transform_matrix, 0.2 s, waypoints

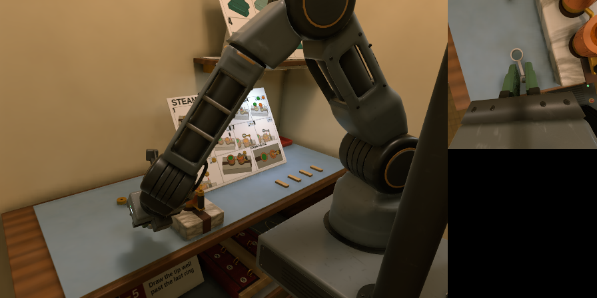R 360 343 933, 66 -7 -75, -12 -99 0, 14. Base. Camera -129 553 1291, 71 -60 -36, -64 -77 3
matrix: 0.746 -0.117 0.656 0.360 -0.091 -0.993 -0.073 0.343 0.660 -0.005 -0.752 0.933; gripper: 0.014
base: 0.000 0.000 0.000

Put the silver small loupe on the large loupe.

matrix: 0.755 -0.103 0.648 0.360 -0.081 -0.995 -0.064 0.299 0.651 -0.004 -0.759 0.980; gripper: 0.008
base: 0.000 0.000 -0.001
